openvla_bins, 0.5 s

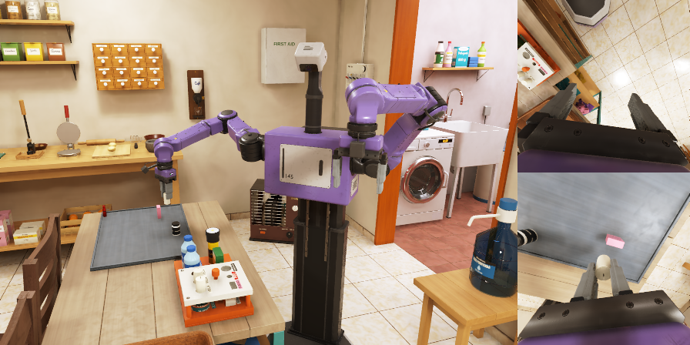R -401 99 1711, 0 96 29, -71 -20 67, 26. L 243 30 961, 0 96 29, 90 12 -42, 94. Base. Camera 1534, 0 -96 -29

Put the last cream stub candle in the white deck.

149 117 38 128 111 122 48 128 128 128 128 128 128 255 128 128 128
